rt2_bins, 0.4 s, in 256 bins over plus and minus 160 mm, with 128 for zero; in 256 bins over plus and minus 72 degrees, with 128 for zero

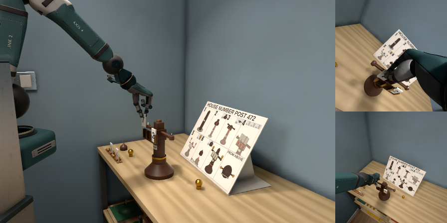R 362 -346 1071, 5 -3 -100, 61 -79 5, 0, tips 16 39 125, 17 54 125, 7 45 63. Base. Camera -612 -610 1278, 97 16 -19, 17 -99 0

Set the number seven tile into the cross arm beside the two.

0 105 109 125 123 133 128 255 128 128 128 128 128 128 128 128 128 128 128 128
